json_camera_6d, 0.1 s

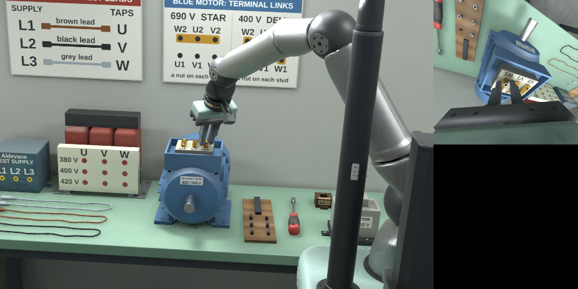R -28 -13 1689, -21 74 64, -89 12 -44, 17. Camera 800, 4 -94 -34
{"arm": {"position": [-0.028, -0.013, 1.689], "rotation": [0.405, 0.659, -0.634, -0.889, 0.123, -0.440], "gripper": 0.017}}

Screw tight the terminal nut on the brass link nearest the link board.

{"arm": {"position": [-0.028, -0.014, 1.689], "rotation": [0.492, 0.613, -0.618, -0.848, 0.177, -0.499], "gripper": 0.024}}
